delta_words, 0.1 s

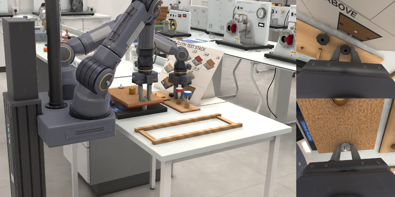R -4 518 1758, 0 100 0, 87 0 50, 31. L 170 567 1948, 0 100 0, 78 0 -63, 31. Base. Camera 593, 1 28 96, 100 -2 0

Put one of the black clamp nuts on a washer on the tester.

R close 9 L up 1 close 13 B500500500
